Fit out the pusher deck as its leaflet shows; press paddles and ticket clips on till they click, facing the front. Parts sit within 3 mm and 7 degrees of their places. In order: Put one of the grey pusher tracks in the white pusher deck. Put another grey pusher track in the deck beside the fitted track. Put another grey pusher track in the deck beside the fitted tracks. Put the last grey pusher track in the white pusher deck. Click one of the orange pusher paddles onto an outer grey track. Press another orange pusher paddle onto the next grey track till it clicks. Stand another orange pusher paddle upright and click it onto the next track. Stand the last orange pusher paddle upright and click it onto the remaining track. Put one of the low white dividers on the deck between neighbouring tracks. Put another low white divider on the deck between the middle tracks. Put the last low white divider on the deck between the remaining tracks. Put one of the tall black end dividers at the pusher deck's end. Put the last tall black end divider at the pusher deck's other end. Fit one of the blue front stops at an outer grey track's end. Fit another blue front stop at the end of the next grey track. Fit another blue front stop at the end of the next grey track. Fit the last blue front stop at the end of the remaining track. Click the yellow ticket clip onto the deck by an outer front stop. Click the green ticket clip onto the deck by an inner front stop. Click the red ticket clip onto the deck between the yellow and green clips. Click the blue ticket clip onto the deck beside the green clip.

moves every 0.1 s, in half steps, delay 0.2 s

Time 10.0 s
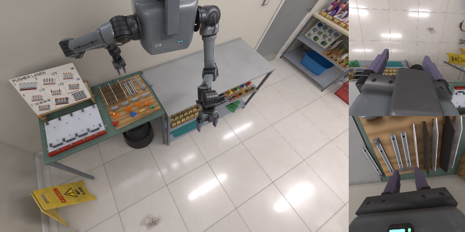C560 R393754500500600500414500449039e355652445 L556706347512593464405500468094e567695444

L562432470479500492500
L564430470479500492500
L564428470479500492500
L564430472479500492500
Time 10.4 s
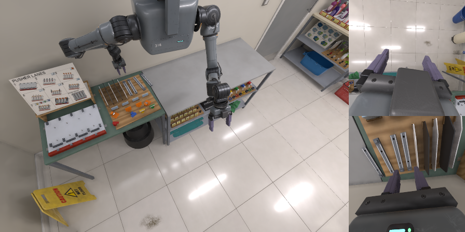C560 R393754500500600500414500449039e355652445 L571690340517584449405500468094e571693442

L563430472477498493500
L563428472477498493500
L564428470478500490500
L564428470478500490500
